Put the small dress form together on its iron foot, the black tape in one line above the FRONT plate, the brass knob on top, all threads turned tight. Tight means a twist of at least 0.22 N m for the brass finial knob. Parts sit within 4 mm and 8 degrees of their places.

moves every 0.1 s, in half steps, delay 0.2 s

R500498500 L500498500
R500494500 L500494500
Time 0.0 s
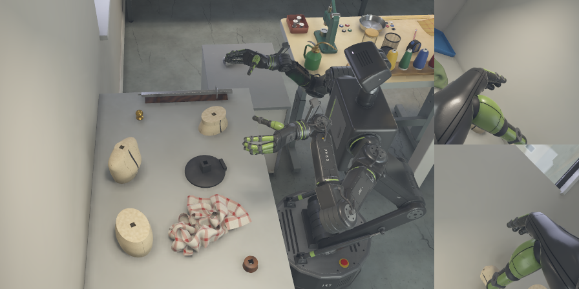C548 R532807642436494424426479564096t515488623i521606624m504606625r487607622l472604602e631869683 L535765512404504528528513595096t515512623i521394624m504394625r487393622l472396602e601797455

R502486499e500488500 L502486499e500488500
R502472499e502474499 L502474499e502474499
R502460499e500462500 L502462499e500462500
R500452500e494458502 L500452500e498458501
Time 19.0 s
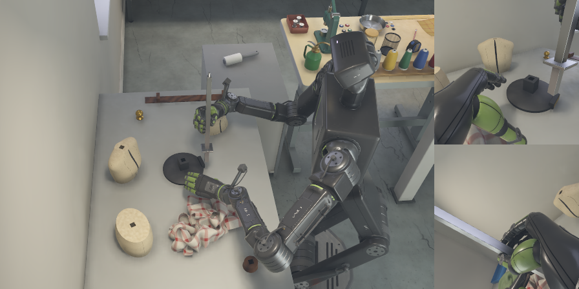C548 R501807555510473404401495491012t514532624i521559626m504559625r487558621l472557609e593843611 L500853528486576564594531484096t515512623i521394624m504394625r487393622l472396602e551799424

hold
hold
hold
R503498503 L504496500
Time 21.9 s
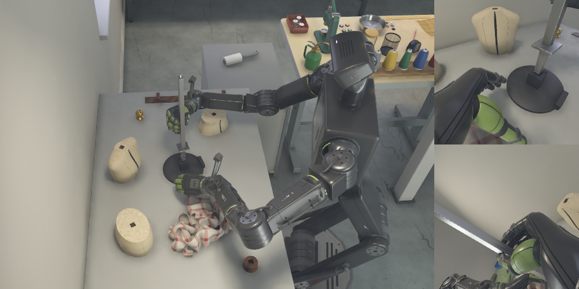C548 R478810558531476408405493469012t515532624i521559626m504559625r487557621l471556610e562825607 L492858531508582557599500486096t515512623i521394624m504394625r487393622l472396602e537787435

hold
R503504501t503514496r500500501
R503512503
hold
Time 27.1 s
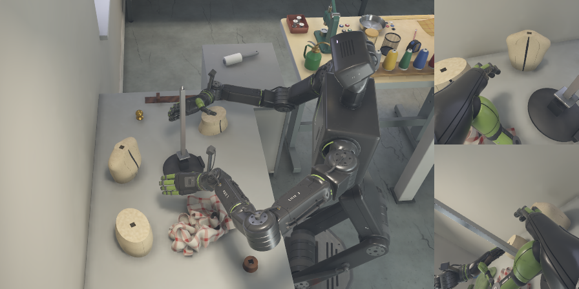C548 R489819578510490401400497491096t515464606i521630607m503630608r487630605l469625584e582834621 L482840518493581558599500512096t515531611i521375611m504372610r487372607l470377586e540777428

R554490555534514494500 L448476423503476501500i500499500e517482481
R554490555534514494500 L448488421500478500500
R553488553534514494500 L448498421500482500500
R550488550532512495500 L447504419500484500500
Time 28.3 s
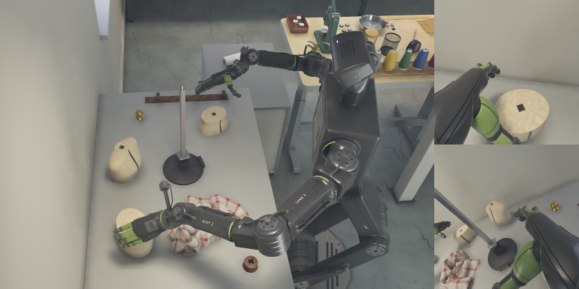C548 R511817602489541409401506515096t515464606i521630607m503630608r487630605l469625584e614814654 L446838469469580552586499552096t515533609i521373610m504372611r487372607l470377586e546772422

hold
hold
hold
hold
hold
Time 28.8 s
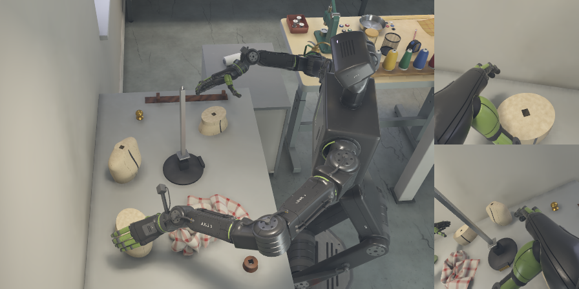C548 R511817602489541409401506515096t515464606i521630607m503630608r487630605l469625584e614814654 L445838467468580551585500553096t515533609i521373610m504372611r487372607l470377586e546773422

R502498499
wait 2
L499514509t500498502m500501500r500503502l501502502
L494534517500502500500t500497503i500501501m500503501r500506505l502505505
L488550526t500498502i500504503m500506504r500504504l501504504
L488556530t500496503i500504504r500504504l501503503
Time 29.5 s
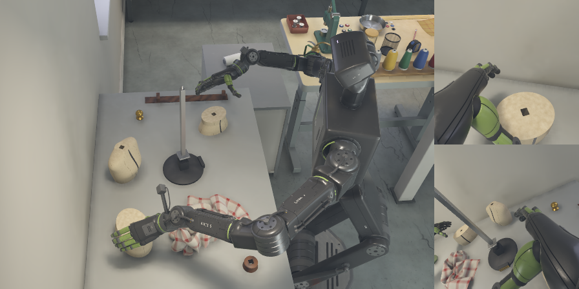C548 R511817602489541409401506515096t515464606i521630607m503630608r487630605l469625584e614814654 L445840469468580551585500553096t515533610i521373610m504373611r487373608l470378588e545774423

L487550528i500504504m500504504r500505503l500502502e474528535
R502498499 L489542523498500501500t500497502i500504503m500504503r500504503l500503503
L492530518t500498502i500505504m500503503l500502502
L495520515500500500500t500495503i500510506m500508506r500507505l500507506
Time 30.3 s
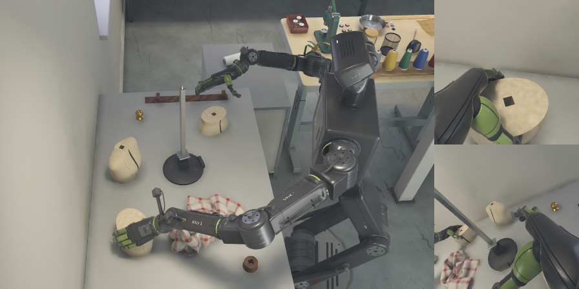C548 R511817602489541409401506515096t515464606i521630607m503630608r487630605l469625584e614814654 L440856477469580551585500552096t515525616i521388621m504388623r488389619l471391599e537784434

L503500501t500484507i500505501m500500499r500503501
Lt500475510i499508501m500501499
Lt500482507i500506502
Lt499491503i500508502m500505501r500505501
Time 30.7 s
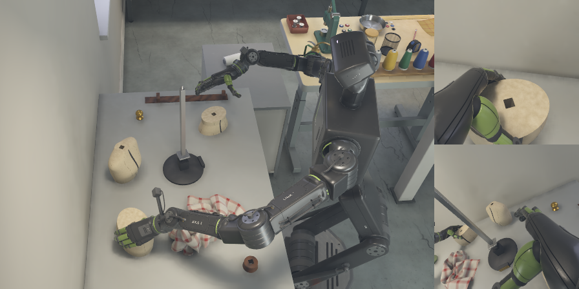C548 R511817602489541409401506515096t515464606i521630607m503630608r487630605l469625584e614814654 L440856478469580551585500552096t516522617i521395624m504392624r488393621l472397603e537784434

Lt497493502i500510503
Lt496492501i499511503m500507501
L502496499t495491502r501507502
L502476499t495490502i500511503m500507501r501507502
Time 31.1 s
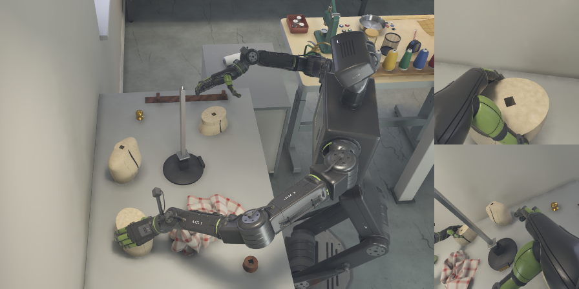C548 R511817602489541409401506515096t515464606i521630607m503630608r487630605l469625584e614814654 L440856478469580551585500552096t518516621i521395624m504392624r487393621l472397602e537784434

L503448501t495489502i500513503
L507422506t497484504i500517505m501511503l500503502
L514410514500502500500t498483503e508446482
L521404528500504500500e509444484
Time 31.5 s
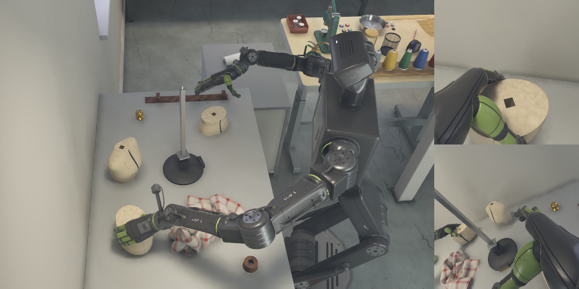C548 R511818602489541409401506515096t515464606i521630607m503630608r487630605l469625584e614814654 L440847478469580551585500552096t514517620i521396624m504393624r487393621l472397603e538779431

Re497500499 L528402541500504500500e509452488
L532400546500504500500t501483503i498516504m501509501e507456491
L532402548500506500500e505456496
L532400548e506456498
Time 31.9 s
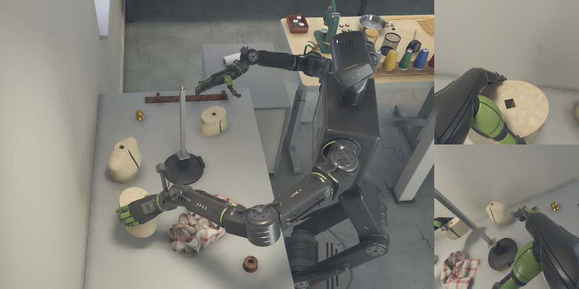C548 R511817602489541409401506515096t515464606i521630607m503630608r487630605l469625584e614814654 L444829484469580552586500551096t514518620i522394624m504395626r487394622l472400604e540771428

L532400546502504499500e501460504
L531398548502506499500e502458506
L532400548500506500500e500456511
L532398548500506500500e500454513
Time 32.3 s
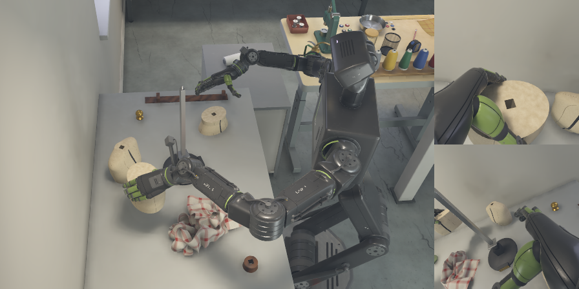C548 R511817602489541409401506515096t515464606i521630607m503630608r487630605l469625584e614814654 L451809495471580553588500548096t515518620i522393624m504395626r487395622l472400604e542761427

L532400546t500483504i498518505m501507501e499458515
L532400548500504500500e497456520
L532404546500506500500i498519505e498456522
L532400546e499454526
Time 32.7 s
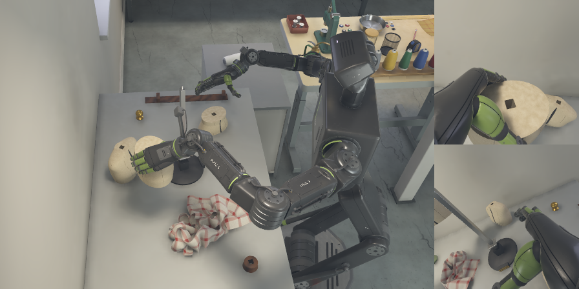C548 R511817602489541409401506515096t515464606i521630607m503630608r487630605l469625584e614814654 L458787505473580554589500545096t515519620i522395624m504395626r487395622l472400604e542752429

L533402543500504500500e498454530
L533402543500504500500t501483504i498517504e499454532
L531402544500504500500e499454537
L532400546502504499500e500454540
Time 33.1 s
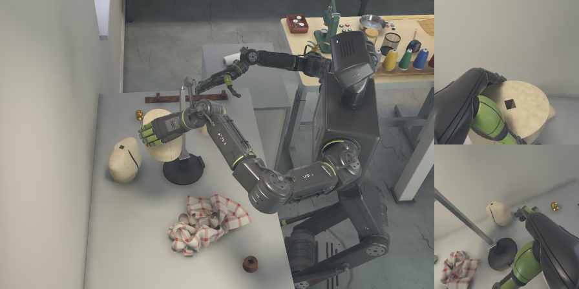C548 R511818602489541409401506515096t515464606i521630607m503630608r487630605l469625584e614814654 L465766516475580554591500542096t515519620i521395624m504396626r487396622l472400604e542742435

L531404544502506499500e503454542
L528418536
L523434528
L513462512500502500500t499484503i499518504m501505500
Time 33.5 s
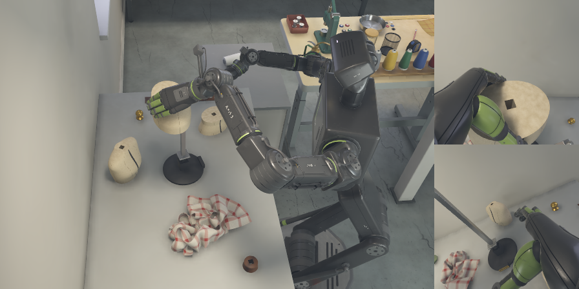C548 R511818603489541409401506515096t515464606i521630607m503630608r487630605l469625584e614814654 L471746526477580556592499539096t516519620i521394624m504396626r487396622l472400604e543731443

L504486500
L500498496501500502500
hold
hold
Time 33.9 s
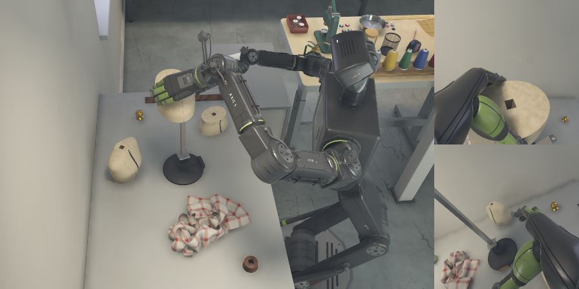C548 R511818603489541409401506515096t515464606i521630607m503630608r487630605l469625584e614814654 L473740529477580556592499538096t516519620i521394624m504396626r487396622l472400604e543727447

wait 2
L504494494
hold
Lt498484504i499519505
hold
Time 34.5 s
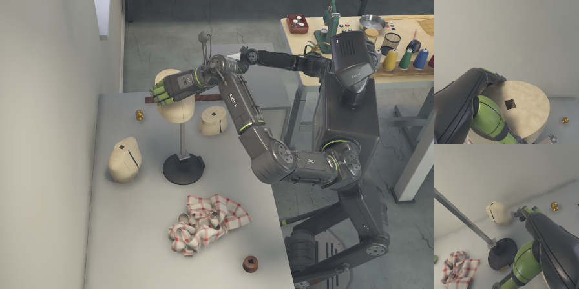C548 R511817603489541409401506515096t515464606i521630607m503630608r487630605l469625584e614814654 L473740529477580556592500539096t516519619i521394624m504396626r488396622l472400604e543728447

hold
L508498523i499519504
L512498549503500501500
L515498575503500503500
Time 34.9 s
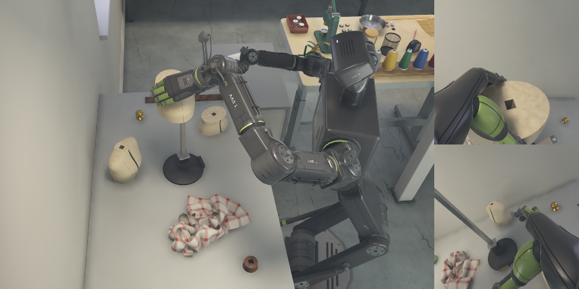C548 R511817602489541409401506515096t515464606i521630607m503630608r487630605l469625584e614814654 L473740529477580556592500539096t515520619i521396625m504396626r488396622l472400604e543727448

L518498589504498505500e489480562
L518500585504498505500e493480562
L517498568504498505500
L513498546t501483504r500505501
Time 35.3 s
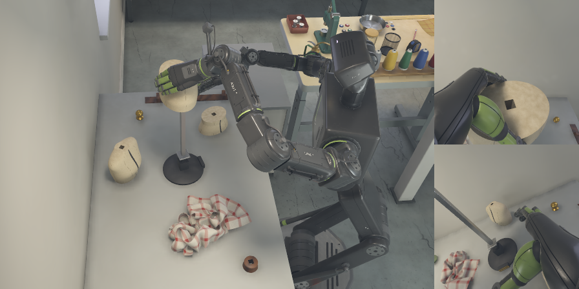C548 R511817602489541409401506515096t515464606i521630607m503630608r487630605l469625584e614814654 L475740544475578557592501539096t515519619i521397625m504396626r488396622l472400604e540725457

L508500529
L505506513
L503512503
L504514499
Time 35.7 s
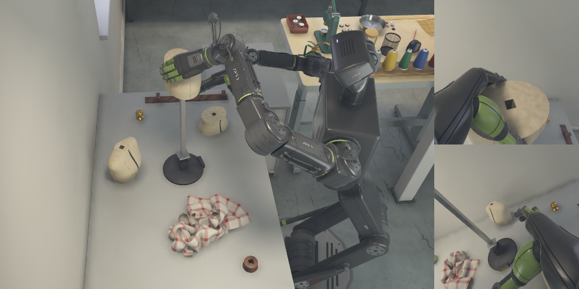C548 R511818603489541409401506515096t515464606i521630607m503630608r487630605l469625584e614814654 L478741556473577558592502540096t516519620i521396625m504396626r487396622l472400604e539723467

L503514497
L503514497
L503512497
L503504497
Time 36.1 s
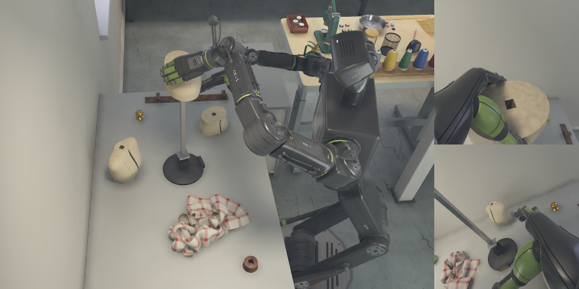C548 R511817603489541409401506515096t515464606i521630607m503630608r487630605l469625584e614814654 L478744557473577558592502540096t516519620i521396625m504396626r487396622l472400604e538724467

hold
hold
L504502494502502499500
L504508494502504499500
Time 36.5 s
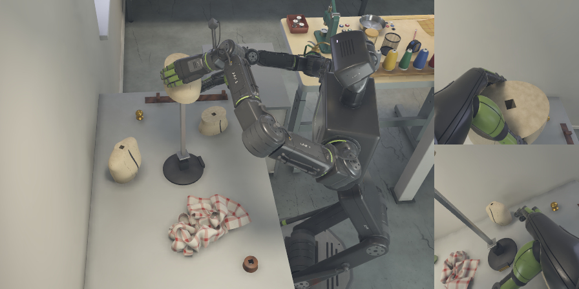C548 R511818603489541409401506515096t515464606i521630607m503630608r487630605l469625584e614814654 L478747557473577558592502540096t516519620i521396625m504396626r487396622l472400604e538725466

L502514495i499520504m500506501r501506501
L503516497e499502498
L503512497
hold
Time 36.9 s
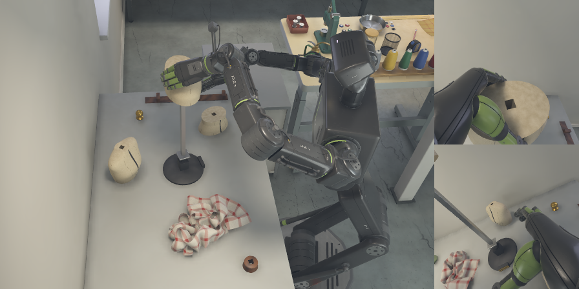C548 R511818602489541409401506515096t515464606i521630607m503630608r487630605l469625584e614814654 L478749557474576559592502538096t516519620i521397625m504396626r487396622l472400604e537726465

hold
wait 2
Lt498483504
L500494496
hold
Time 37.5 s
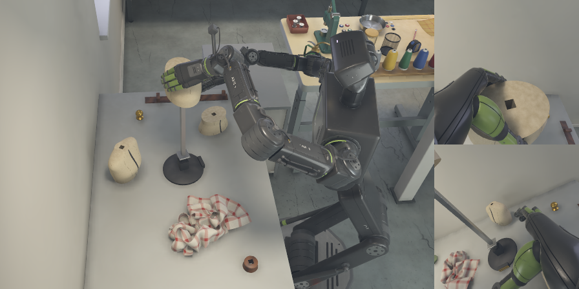C548 R511818603489541409401506515096t515464606i521630607m503630608r487630605l469625584e614814654 L478751557474576559592502538096t516519620i521397625m504396626r487397622l472400604e537726465

L503496497
hold
hold
L503524497
L503554497
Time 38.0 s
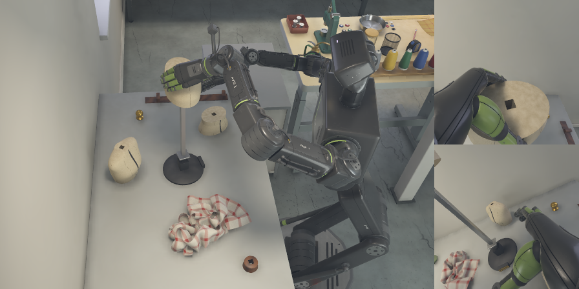C548 R511818603489541409401506515096t515464606i521630607m503630608r487630605l469625584e614814654 L478751557474576559592502538096t515519620i521397625m504396626r487397622l472400604e537726465

L500580496
L500592496e481532494
L503602497e480536499
L504602499e479540501
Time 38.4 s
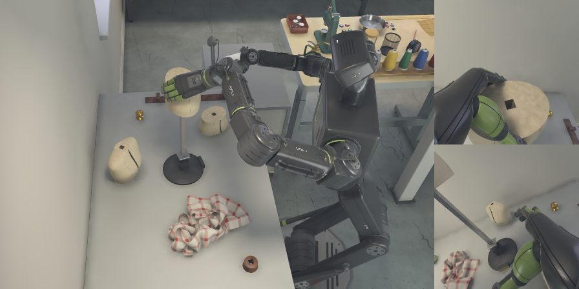C548 R511817603489541409401506515096t515464606i521630607m503630608r487630605l469625584e614814654 L478767557474576559592502538096t515519620i521397625m504396626r487396622l472400604e534732463

L503602497e478546504
L503602497e477548506
L503602497e477552508
L503600497e479554512
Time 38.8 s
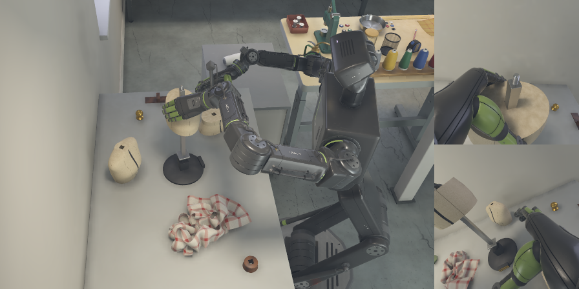C548 R511818603489541409401506515096t515464606i521630607m503630608r487630605l469625584e614814654 L478788557474576559593502538096t515519620i521397625m504396626r487396622l472400604e530739463

L503602497e480560514
L503600497e482560515
L500596496
L500590496e488580507
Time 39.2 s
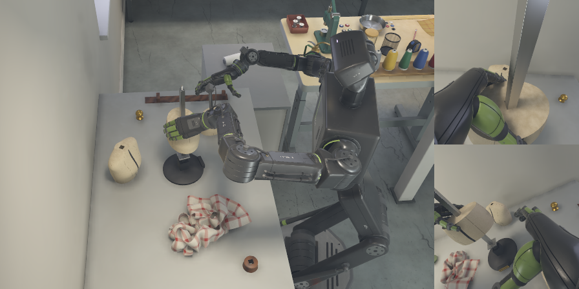C548 R511817603489541409401506515096t515464606i521630607m503630608r487630605l469625584e614814654 L478812557475576559593501538096t515519620i521397625m504396626r487396622l472400604e526751465

L502568495e492570503
L502544495
L501526497
L501518497t499487503i499515503m501504500r500505501e498526501
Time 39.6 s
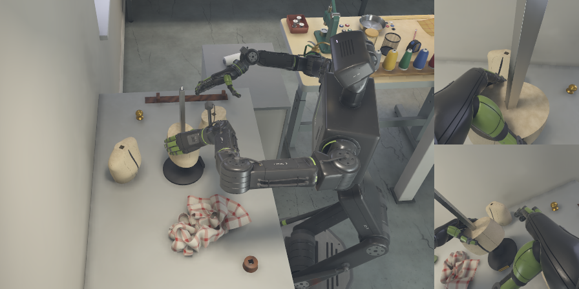C548 R511818603489541409401506515096t515464606i521630607m503630608r487630605l469625584e614814654 L478830557475576559593501538096t515519620i521397625m504396626r487397622l472400604e523766467

L501508497t500496501i500505501m500501500r500502500
Lt499501499i500499500m500499500r500499500l500499499
Lt498504498i500497499m500497499r500497499l500497498
L501500497t498505497i500495498m500495498r500495498l500494497
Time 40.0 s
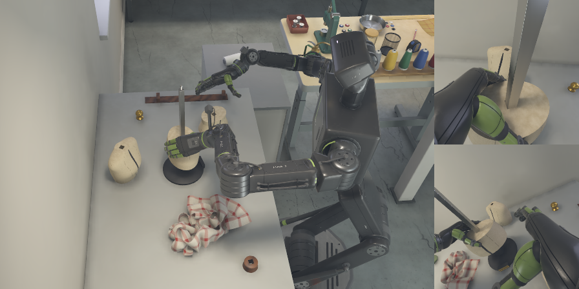C548 R511817603489541409401505515096t515464606i521630607m503630608r487630605l469625584e614814654 L478833557475576560593501538096t517520619i521396625m504395626r487396622l472400604e523771466

Lt500511492i500484490m500484491r500488493l500486491
Lt498511490m500486491l500487491
Lt498508491r501492495
R504498499t500504504i500494505m501494505r500494505l502496505 L502496495t496503494m500496497r500492495l500495496
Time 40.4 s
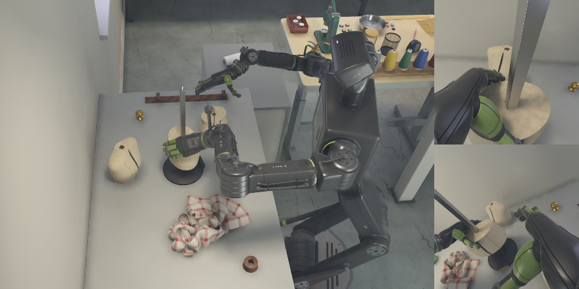C548 R511818603489541409401506515096t515464606i521630607m503630608r487630605l469625584e614814654 L478833557475576559593501538096t517529614i521386620m504385621r487388618l472390598e523771466

R503504503504508499500t500512510i500488510m501488510r500488510l503491510 L508478482t496500497l499496497
R505510509509516495500l502490510 L514454467
R507516514512522493500t500509507m500496504r500496504l501495505 L521432454t500497503
R509522518516528490500t500505504i500495503m500496503r500496503l500496503 L525422442t503494507e520446439
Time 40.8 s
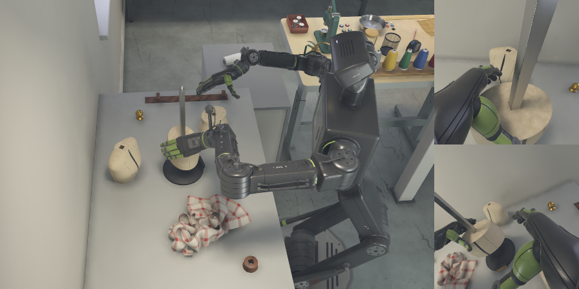C548 R511819604486543411402506519096t515470612i521622614m504622615r488623611l471619590e615814655 L479830555474576559592501538096t513534606i521379614m504379616r487378612l472383592e523770465

R511524519516530490500t500498499i500499500m500499500 L528434426498506501500
R509524518516528490500t500494496i500498501m500497502 L528454415497512499500
R509524518516528490500t500499499 L527476405497518497500e556480396
R507524519517530489500t500503501i500499501 L526488401495522498500e567486397
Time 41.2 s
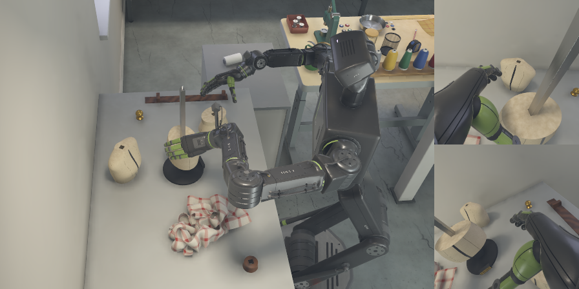C548 R512824609472554420408510539096t515476616i521616617m504618618r488617615l472613595e621806659 L484816541476577559593502535096t515529613i521378614m504378616r487378612l472383592e528761450

R507524519517530489500 L523496417495520498500e561496418
R508524521516530490500t500503502i500501499 L518496438497516499500e552500438
R506524521516530492500t500503502i500498501m500498501 L509496467
R506526521516530492500t500499500i500500501m499500500 L505498490
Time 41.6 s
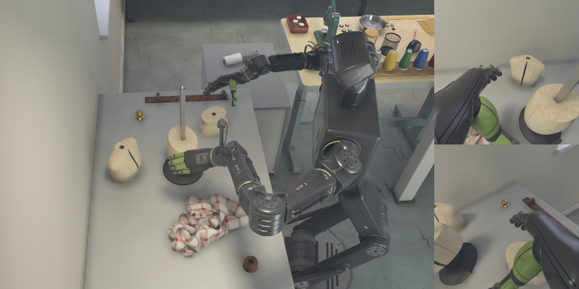C548 R513830613460565436420510560096t515477616i521616618m504617619r488617616l472613595e623808657 L489814521486579560598501522096t515528614i521378614m504378616r487378612l472383592e541758429

R506526521516530490500t500501500i500501499m500499500
R506524521517530489500t500499500i500501500m500501500 L500498500
R507524519517530489500
R508524516516528490500
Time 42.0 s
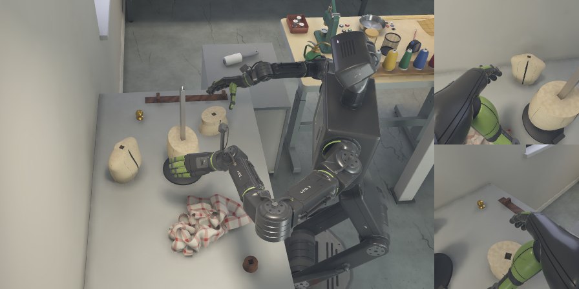C548 R514837619452575454437507577096t515478617i521616618m504616620r488617616l472613595e622816653 L490814519487579560598501520096t515528614i521378614m504378616r487378612l472383592e545758424

R507520514512524491500
R504514511511518494500
R502508506507510495500
hold
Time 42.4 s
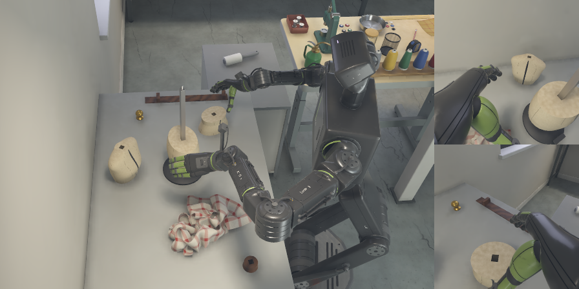C548 R515842624450582473454502589096t515477618i521616618m504617620r488617616l472613595e618823648 L490814519487579560598501520096t515528614i521378614m504378616r487378612l472383592e545758424

hold
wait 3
L503500501
hold
hold
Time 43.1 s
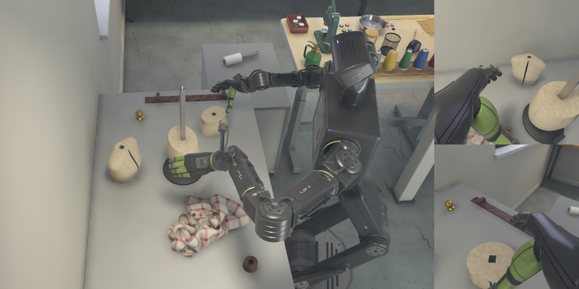C548 R515843624450583476456500590096t515477618i521616618m504617620r488617616l472613595e616824647 L490814519487579560598501520096t515528614i521378614m504378616r487378612l472383592e545758424

hold
R499516496t500503501i500497501m500498500r500498501l500498502
R495536491t500508503i500495502m500497501r500494504l500495504
R491554486t500505502i500494503m500495503r500495503l500495504e501520480
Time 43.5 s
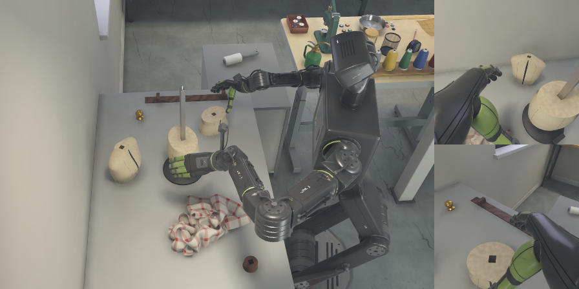C548 R515843624450583476456500590096t515477618i521616618m504617620r488617616l472613595e616824647 L490814519487579560598501520096t515528614i521378614m504378616r487378612l472383592e545758424

R487560483t500503502m500496503r500495503l500495504e500522477
R484556485i500498502m500496503r500496502e495522476
R484544487i500497502m500496502
R486530490t500502501i500501500m500499500
